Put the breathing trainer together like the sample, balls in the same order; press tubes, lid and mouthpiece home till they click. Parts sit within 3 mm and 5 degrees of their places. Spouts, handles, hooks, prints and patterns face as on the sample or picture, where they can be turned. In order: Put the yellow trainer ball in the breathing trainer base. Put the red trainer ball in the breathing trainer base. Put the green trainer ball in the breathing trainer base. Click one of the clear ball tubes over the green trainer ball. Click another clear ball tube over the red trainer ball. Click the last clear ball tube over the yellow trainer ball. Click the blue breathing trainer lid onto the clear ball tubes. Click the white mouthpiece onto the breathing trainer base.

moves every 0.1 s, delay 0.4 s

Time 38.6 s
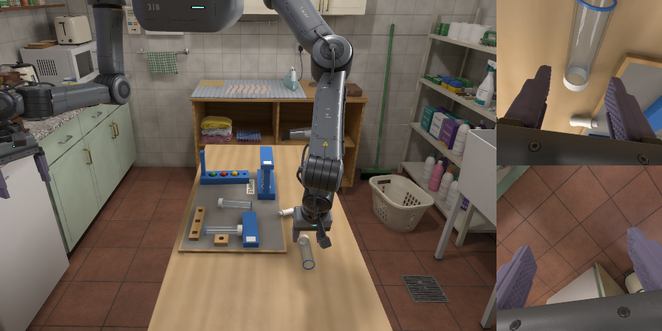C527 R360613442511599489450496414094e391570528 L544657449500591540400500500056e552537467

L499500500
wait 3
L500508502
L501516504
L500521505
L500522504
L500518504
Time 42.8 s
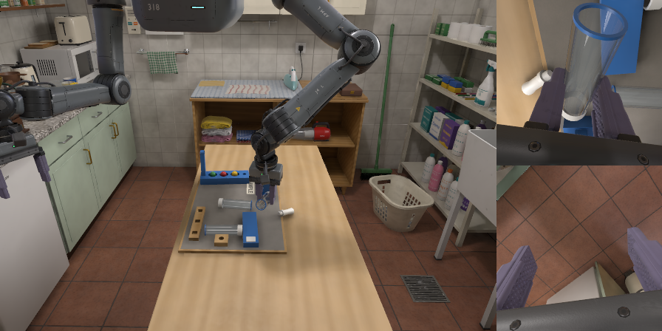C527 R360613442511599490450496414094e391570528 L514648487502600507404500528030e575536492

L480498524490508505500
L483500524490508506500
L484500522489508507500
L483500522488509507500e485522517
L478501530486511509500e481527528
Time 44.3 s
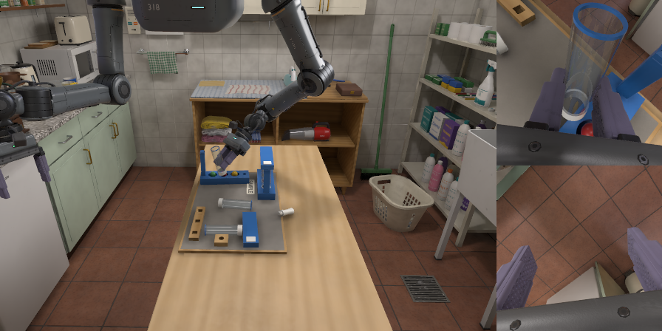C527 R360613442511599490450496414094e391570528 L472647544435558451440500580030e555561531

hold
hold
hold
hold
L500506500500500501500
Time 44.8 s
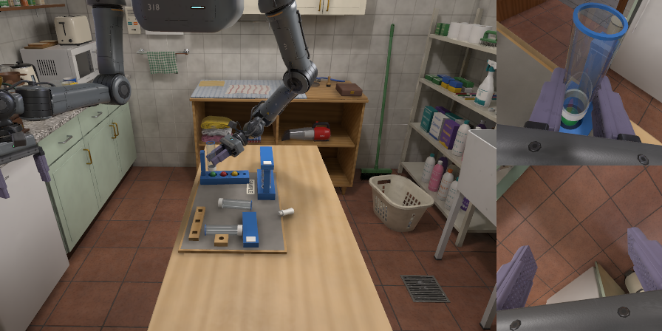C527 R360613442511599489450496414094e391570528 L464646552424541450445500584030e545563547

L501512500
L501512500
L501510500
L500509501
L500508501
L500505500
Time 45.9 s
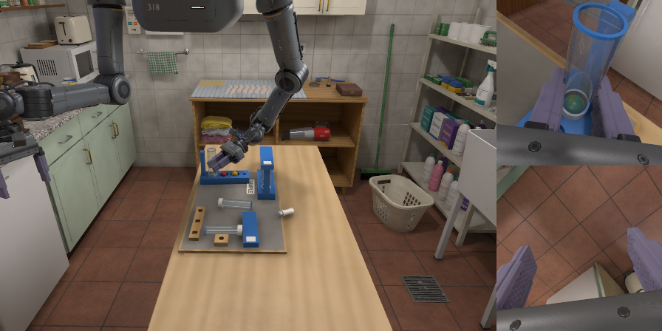C527 R360613442511599489450496414094e391571528 L464654552423540450445500584030e538564551

L502508499501500499500
L503510499501500497500
L503511499
L503512499502500497500
hold
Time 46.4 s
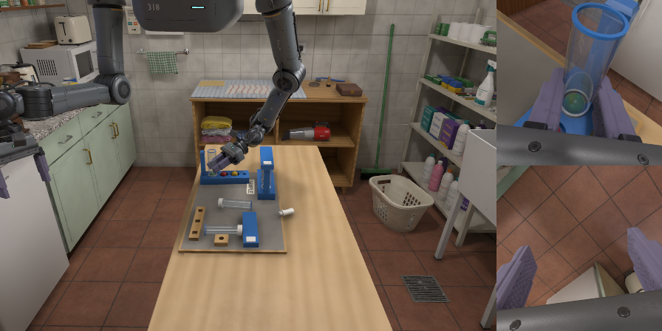C527 R360613442511599489450496414094e391570528 L464655552423539450445499584031e536564552

hold
L502507499501500498500
L500503500501500499510
L500502500
hold
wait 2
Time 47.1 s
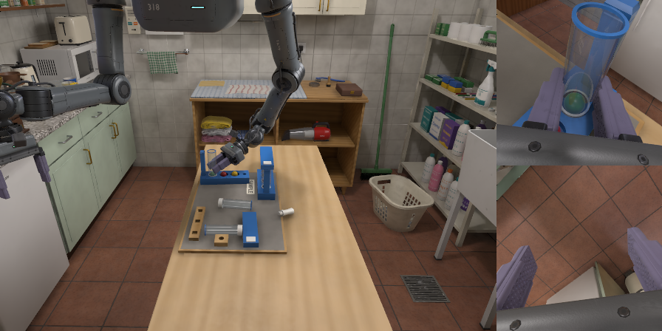C527 R360613442511599489450496414094e391571528 L464655552423539450445499584032e536564553

L500500500
L501499501
L507494505502497496500
L515488509506493492500
L524486512510487488500
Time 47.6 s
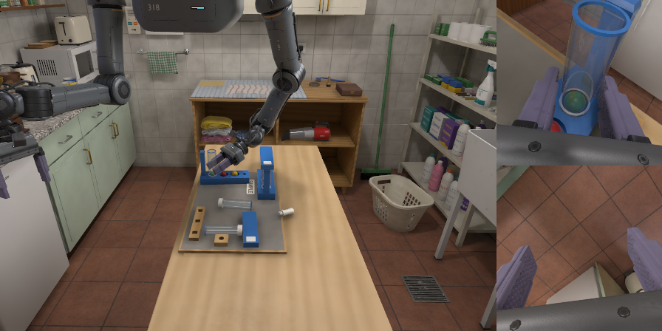C527 R360613442511599489450496414094e391571528 L464655552423540450445499583042e536564553

L528487512514482484500
L525491508517479483500
L523495501518477485500
L520499494518475488500
L517502490518473489500
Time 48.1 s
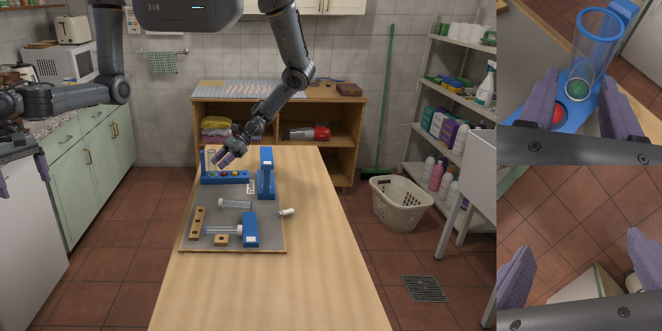C527 R360613441511599489450496414094e391571528 L471651555435553446436499577042e546561552

L513504484519472492500e502499499
L511504481519470494500e502501494
L510505476519469496500
L507504476519467499500
L506503473518465502500
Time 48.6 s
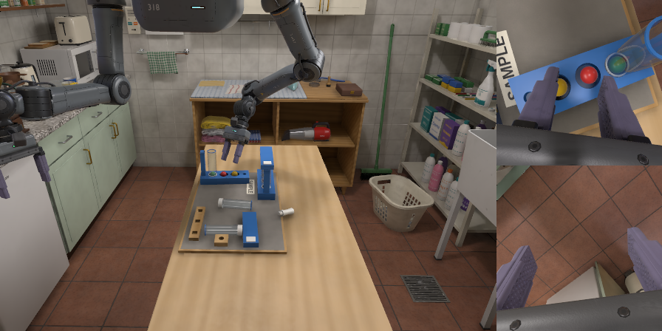C527 R360613442511599489450496414094e391571528 L483649555478584451408499540042e553555556

L505502472516465504514
L504502473514470505500
L502501476512474506500e512486512
L502501477510476506500e502486528
L501502478509478507500e489488538
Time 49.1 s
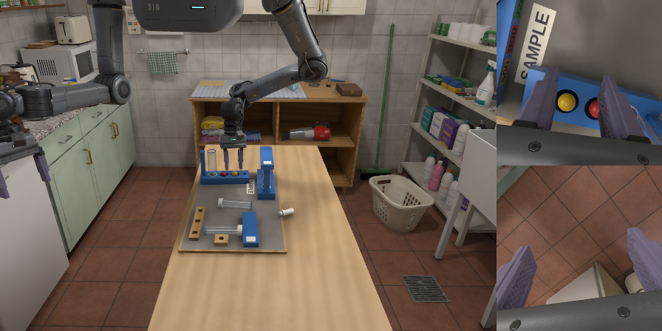C527 R360613442511599489450496414094e391570528 L488651542503598481402499478042e556555552

L502503476507478508500e475492541
L503503476507478508500
L504503473507477510500
L504504469507475512500
L504504469507474512500
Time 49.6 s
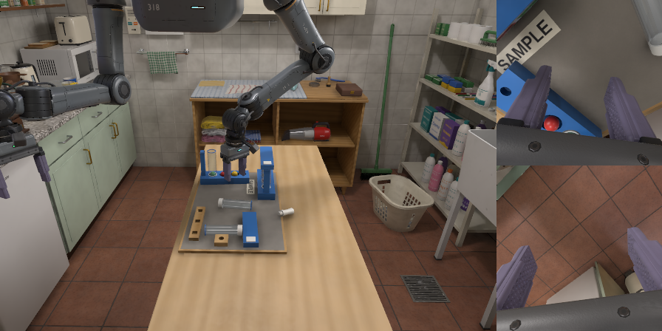C527 R360613442511599489450496414094e391570528 L489652528496600504426500433056e559549561

L503504471505477512500
L502503475503481510500
L502502482502486507500
L501502489501492505500
L500501495500496502500
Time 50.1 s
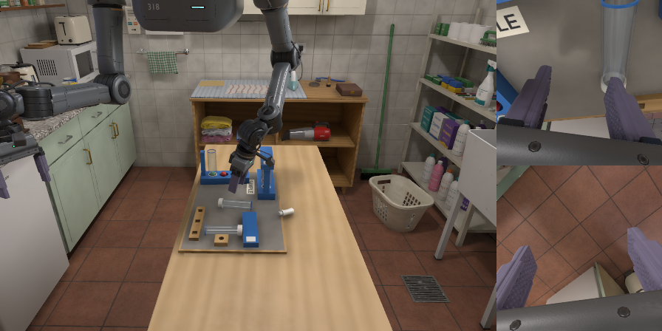C527 R360613442511599489450496414094e391570528 L491653513473596510465500406056e532553575

hold
hold
hold
L499509500500501500500e498503496
L497518500e497505493
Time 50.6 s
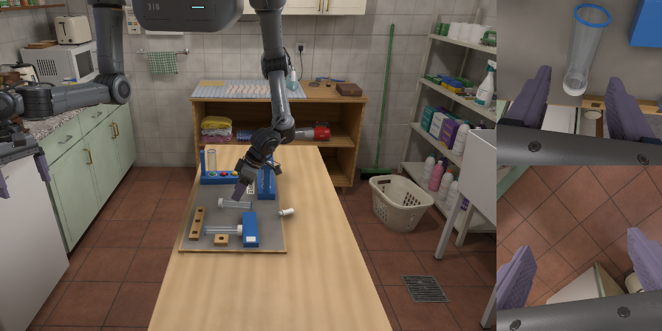C527 R360613441511599489450496414094e391570528 L491655504459591505488500401056e525558570

L496522500e499506492
L496522500e500505492
L497517500e499504493
L498510500
L499505500500500500500
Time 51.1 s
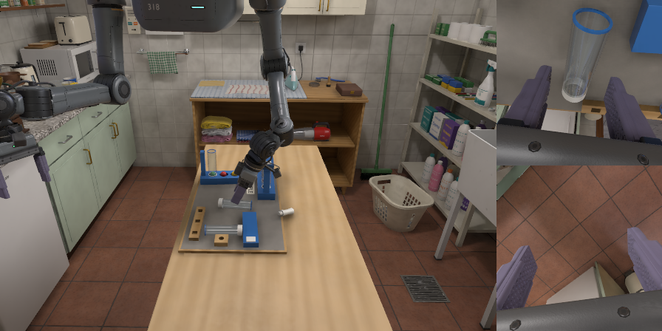C527 R360613442511599489450496414094e391570528 L491659504459591505488500401056e524559568

hold
hold
L500499501500500500460
L500500501500500500460
L500500500500500500460
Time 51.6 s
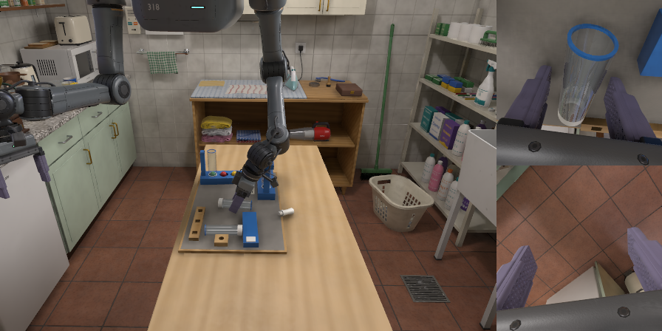C527 R360613442511599489450496414094e391570528 L489667504459591505488500401056e524561565

hold
L500500500500500500460
L500500500500500500467
hold
hold
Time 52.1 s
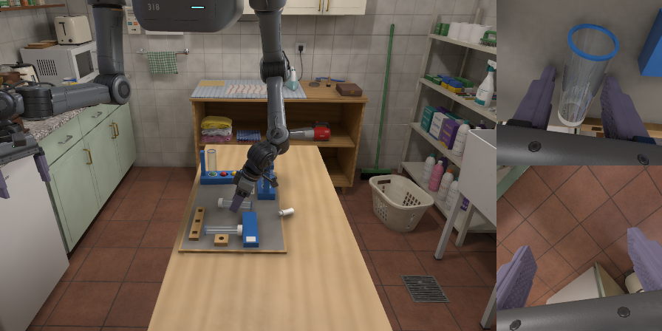C527 R360613442511599489450496414094e391570528 L489666504459591505487500401040e524561565

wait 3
L500490504500505498500
L501479508499512494500
L502475515496522489500
L502475520494529485500
L501479521493530486500
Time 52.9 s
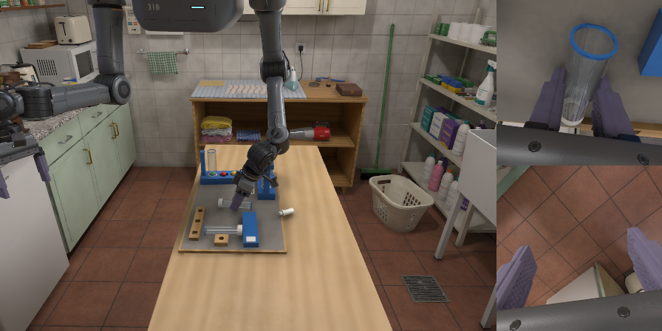C527 R360613441511599489450496414094e391570528 L489666504460591506486500401030e524561565

L499484519492528488500
L499488517492526490500e557490470
L499491517492525491500e545494464
L498493516491524493500e532499460
L498493516491523494500e520504460
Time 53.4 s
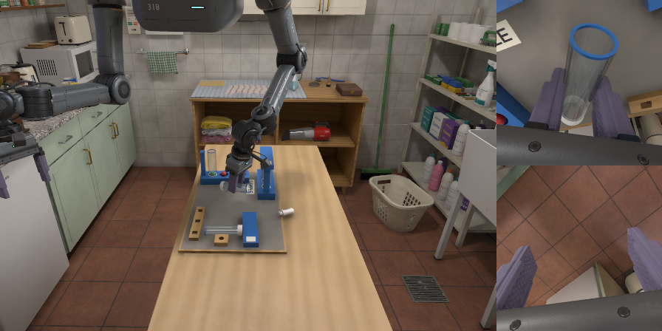C527 R360613442511599490450496414094e391570528 L490653513486599509443499418030e540554571

L500494515490523494500e506509469
L499496516489523495500e495511479
L497496518488525496500e490512486
L496495519485530496500e489509495
L495495521482533498500
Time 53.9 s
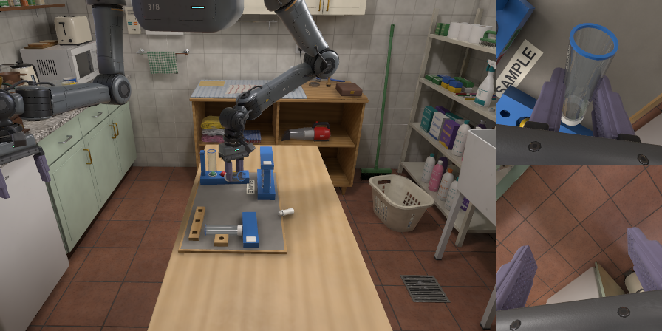C527 R360613441511599489450496414094e391570528 L489648522502600494411499454030e562551551

L493495522480532500500
L492495522480531503500
L491496522480530505500
L492496521480528508500
L490495520481526511500
